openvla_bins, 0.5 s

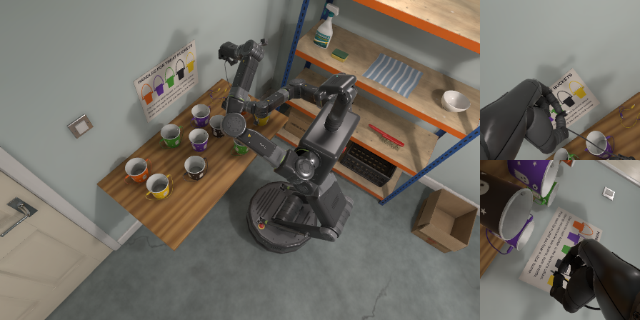R -76 -332 1513, -51 -62 60, -86 39 -33, 0, tips 20 36 107, 18 56 109, 6 45 63, -10 43 56, -22 42 51. L -62 -462 1262, -29 28 92, 65 76 -2, 0, tips 17 -35 106, 19 -55 108, 7 -45 63, -10 -43 56, -22 -42 51. Base. Camera 2143, 7 -52 -85

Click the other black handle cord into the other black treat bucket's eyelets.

141 125 119 73 136 136 0 127 128 128 129 127 127 128 128 128 128 128 128 128 128 128 115 176 149 139 129 132 0 128 128 128 128 128 128 128 128 128 128 128 128 128 128 128 128 128 128
